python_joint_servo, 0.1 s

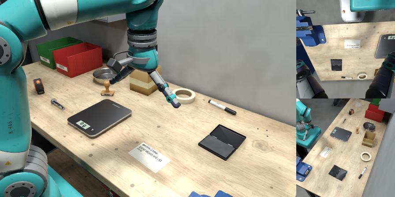R joints 29 0 82 -42 122 -161, 311 -140 288, 0 0 -100, 0 100 0, 106, tips 0 -93 100, 10 91 104, -10 91 104. Torso joints 537. Camera -41 -447 560, 67 55 -51, 64 -77 1
arm.servo_j([0.510, -0.001, 1.428, -0.727, 2.121, -2.809])
arm.gripper.move(0.106)
arm.move_thumb(0.000, -0.093, 0.100)
arm.move_index(0.010, 0.091, 0.104)
arm.move_middle(-0.010, 0.091, 0.104)
torso.move(0.537)

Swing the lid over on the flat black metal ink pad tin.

arm.servo_j([0.508, 0.003, 1.428, -0.724, 2.115, -2.795])
arm.move_thumb(0.000, -0.093, 0.099)
arm.move_index(0.010, 0.093, 0.102)
arm.move_middle(-0.010, 0.093, 0.102)
